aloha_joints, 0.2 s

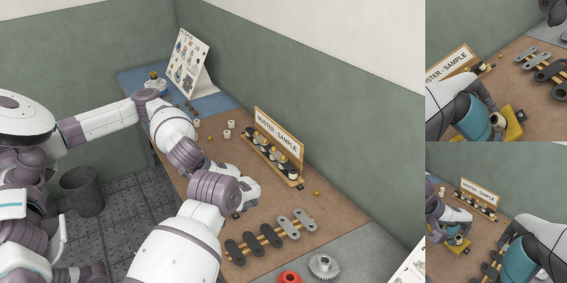R joints 148 83 -93 120 -82 65 -150, 635 -334 1024, -6 25 -97, 97 26 0, 54, tips 22 7 153, 21 108 155, 9 54 93. L joints 125 15 -84 109 53 -98 91, 689 -161 894, -1 0 -100, -100 -1 1, 14, tips 21 -34 153, 23 -79 155, 9 -56 79. Torso joints 276. Base. Camera 391 -887 1693, 28 76 -58, 91 -41 -10
[2.176, 0.256, -1.470, 1.903, 0.932, -1.705, 1.580, 0.11, 0.021, -0.034, 0.153, 0.023, -0.079, 0.155, 0.009, -0.056, 0.079, 2.583, 1.442, -1.628, 2.101, -1.428, 1.129, -2.625, 0.45, 0.022, 0.007, 0.153, 0.021, 0.108, 0.155, 0.009, 0.054, 0.093, 0.276, 0.000, 0.000, 0.000]

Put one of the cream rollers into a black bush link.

[2.175, 0.256, -1.470, 1.903, 0.931, -1.704, 1.580, 0.13, 0.022, -0.032, 0.153, 0.023, -0.081, 0.155, 0.009, -0.056, 0.079, 2.583, 1.442, -1.628, 2.101, -1.428, 1.129, -2.625, 0.45, 0.022, 0.007, 0.153, 0.021, 0.108, 0.155, 0.009, 0.055, 0.093, 0.276, 0.000, 0.000, 0.000]
